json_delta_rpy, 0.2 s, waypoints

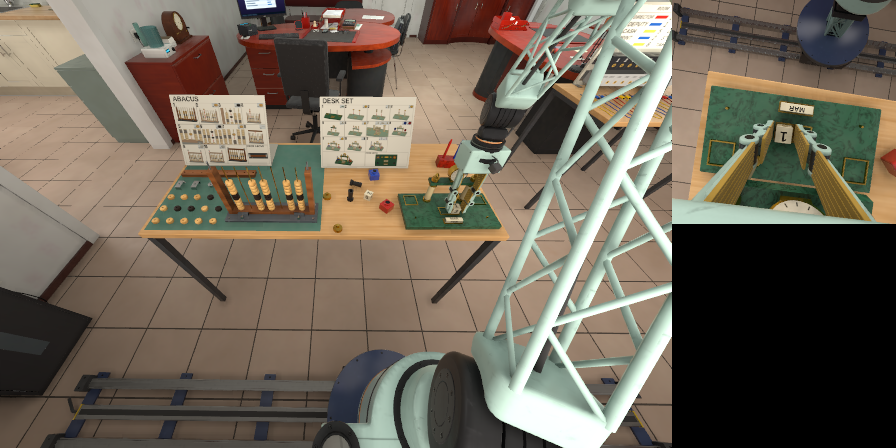R 644 -247 818, -14 0 -99, -2 100 0, 42. Base. Camera 56 211 1447, 62 1 -79, 1 -100 0

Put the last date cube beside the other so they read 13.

{"arm": {"position": {"x": 4.4, "y": 0.4, "z": 26.5}, "rotation": {"roll": 0.1, "pitch": 0.0, "yaw": 0.0}}, "base": {"forward": 0.0, "left": -0.1, "turn_left": 0.0}}
